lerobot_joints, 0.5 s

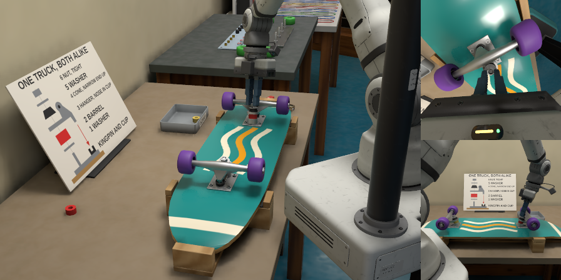R joints -2 36 102 12 54 58, 559 60 960, -19 16 -97, -89 -45 10, 13. Torso joints 553. Base. Camera -651 718 1489, 83 -36 -43, -41 -91 -3
{"j1.pos": -2.4, "j2.pos": 36.1, "j3.pos": 101.8, "j4.pos": 12.4, "j5.pos": 53.6, "j6.pos": 57.6, "grip.pos": 12, "t1.pos": 553.1, "forward.pos": 0.0, "left.pos": 0.0, "turn_left.pos": 0.0}

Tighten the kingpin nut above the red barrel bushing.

{"j1.pos": -2.5, "j2.pos": 36.6, "j3.pos": 101.2, "j4.pos": 12.5, "j5.pos": 53.4, "j6.pos": 93.6, "grip.pos": 25, "t1.pos": 552.9, "forward.pos": -0.1, "left.pos": 0.0, "turn_left.pos": 0.0}
